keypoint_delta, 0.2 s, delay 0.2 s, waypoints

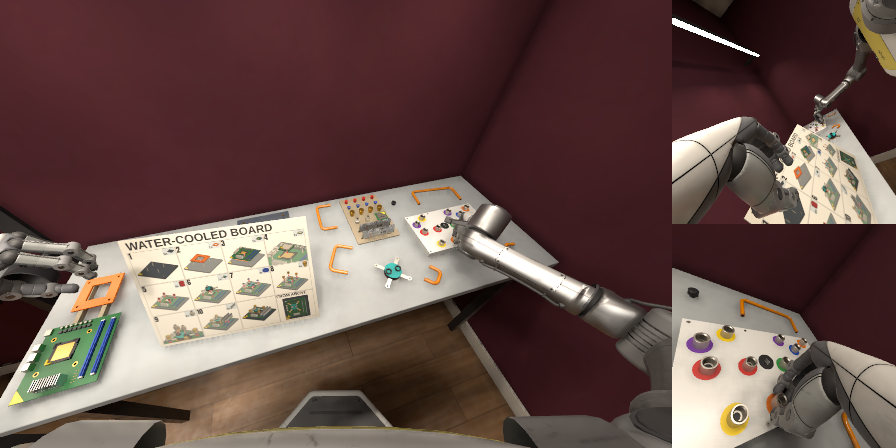R 432 616 508, 2 100 4, 46 -4 89, 13, tips 16 33 134, 26 64 136, 6 62 136, -11 47 60. L -449 349 194, 43 87 24, -71 49 -50, 29, tips 15 -28 134, 26 -73 135, 7 -74 135, -11 -44 71. Base. Camera 1458, 0 73 68, 100 0 0

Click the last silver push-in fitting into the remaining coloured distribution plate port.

R500495500492501481511499519t498489501i500510500m500511500r500497507 L499500499499502499505497504t500500500i500500500m500500500r500500500 B500500500
